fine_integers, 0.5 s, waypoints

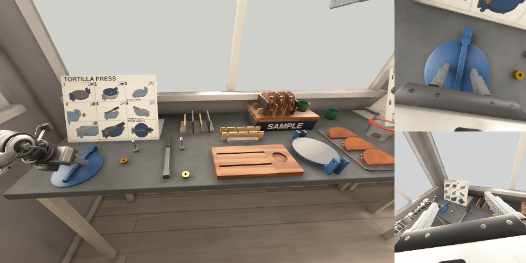R 330 -151 471, 76 62 -18, 63 -77 -2, 110. L 514 434 30, 50 -1 -87, -2 -100 0, 50. Base. Head -2 36. Camera 128 -3 437, 81 -3 -58, -4 -100 0
32990,-15066,47147,-20041,-6992,-16627,11000,51383,43357,2993,30303,-250,8137,5000,0,0,0,-372,6205

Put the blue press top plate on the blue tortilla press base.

32981,-15068,47149,-20039,-6991,-16628,11000,51418,43345,2848,30308,-255,8149,1000,0,0,0,-372,6205
